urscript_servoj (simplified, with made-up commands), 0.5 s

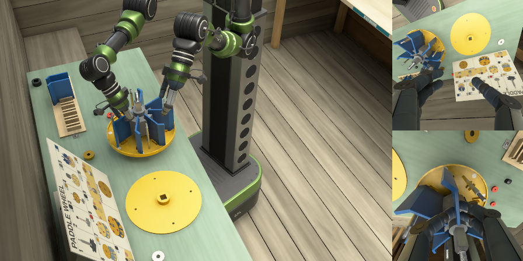R joints -30 19 70 34 -87 118, 461 61 171, -22 -16 -96, 12 -98 14, 1, tips 0 -10 144, 12 8 146, -12 8 146. L joints 16 -7 139 -8 -88 -142, 445 301 391, 26 -23 -94, 64 77 0, 52, tips 0 35 145, 12 -34 146, -12 -34 147. Torso joints 816. Base. Camera 978 1082 1230, -45 -54 -71, -77 64 -1
right: servoj([-0.5150, 0.3370, 1.2284, 0.5987, -1.5271, 2.0522])
right: rq_move(253)
right: set_thumb([0.000, -0.010, 0.144])
right: set_index([0.012, 0.008, 0.146])
right: set_middle([-0.012, 0.008, 0.146])
left: servoj([0.2843, -0.1307, 2.4331, -0.1335, -1.5429, -2.4733])
left: rq_move(149)
left: set_thumb([0.000, 0.035, 0.145])
left: set_index([0.012, -0.034, 0.146])
left: set_middle([-0.012, -0.034, 0.147])
set_torso([0.816])
set_base([0.000, 0.000, 0.0000])

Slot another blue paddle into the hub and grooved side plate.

right: servoj([-0.5167, 0.3345, 1.2004, 0.5995, -1.4985, 2.0337])
right: rq_move(255)
right: set_thumb([0.000, -0.008, 0.143])
right: set_index([0.012, 0.006, 0.145])
right: set_middle([-0.012, 0.006, 0.145])
left: set_thumb([0.000, 0.035, 0.146])
left: set_index([0.012, -0.035, 0.146])
set_base([0.000, 0.000, -0.0002])
